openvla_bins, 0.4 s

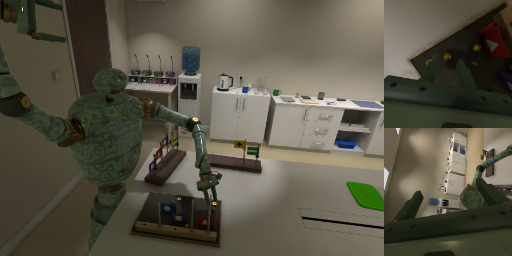R -451 -358 797, 75 -3 66, 16 98 -14, 110. L 104 378 1214, 23 97 6, -78 23 -58, 37. Base. Camera 901, 3 -92 -40

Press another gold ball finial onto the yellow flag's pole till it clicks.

128 128 128 128 128 128 255 131 149 132 128 128 128 87 128 128 128
